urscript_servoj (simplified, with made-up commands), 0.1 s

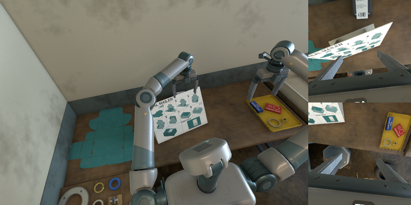R joints 159 64 -121 102 -56 115 -142, 418 -457 422, 0 0 -100, 0 -100 0, 128. L joints 118 -6 -99 52 119 -98 58, 651 -108 323, 0 0 -100, 0 -100 0, 128. Torso joints 597. Base. Camera -151 153 1101, 71 -5 -71, -17 -98 -11
right: servoj([2.7688, 1.1227, -2.1182, 1.7847, -0.9775, 2.0136, -2.4835])
right: rq_move(0)
left: servoj([2.0523, -0.1089, -1.7304, 0.9054, 2.0748, -1.7045, 1.0103])
left: rq_move(0)
set_torso([0.597])
set_base([0.000, 0.000, 0.0000])

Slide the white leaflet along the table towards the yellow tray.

right: servoj([2.7689, 1.1212, -2.1180, 1.7852, -0.9762, 2.0133, -2.4818])
left: servoj([2.0514, -0.0352, -1.7181, 1.0329, 2.0652, -1.6462, 1.0343])
left: rq_move(12)
